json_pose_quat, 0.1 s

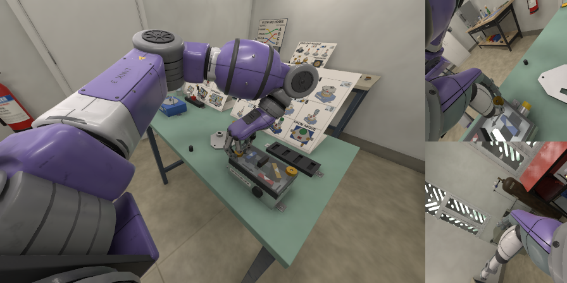R 454 -298 496, 96 28 5, 28 -95 -11, 96, tips 15 -12 123, 21 106 124, 4 106 125, -13 107 122. L 438 260 90, 1 0 -100, 91 -42 1, 21, tips 16 -28 125, 24 -64 126, 6 -64 125, -10 -43 55. Base. Head 49 37. Camera 169 66 375, 52 60 -61, 76 -65 0
{"right": {"position": [0.454, -0.298, 0.496], "rotation": [0.140, -0.688, -0.058, -0.710], "gripper": 0.096, "thumb": [0.015, -0.012, 0.123], "index": [0.021, 0.106, 0.124], "middle": [0.004, 0.106, 0.125], "ring": [-0.013, 0.107, 0.122]}, "left": {"position": [0.438, 0.260, 0.090], "rotation": [0.003, 0.844, 0.537, 0.003], "gripper": 0.021, "thumb": [0.016, -0.028, 0.125], "index": [0.024, -0.064, 0.126], "middle": [0.006, -0.064, 0.125], "ring": [-0.010, -0.043, 0.055]}, "base": [0.000, 0.000, 0.000], "head": [0.863, 0.654]}

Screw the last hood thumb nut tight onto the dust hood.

{"left": {"rotation": [0.002, 0.804, 0.594, 0.003], "gripper": 0.023, "thumb": [0.016, -0.027, 0.125], "index": [0.024, -0.065, 0.126], "middle": [0.006, -0.065, 0.125], "ring": [-0.010, -0.042, 0.055]}}
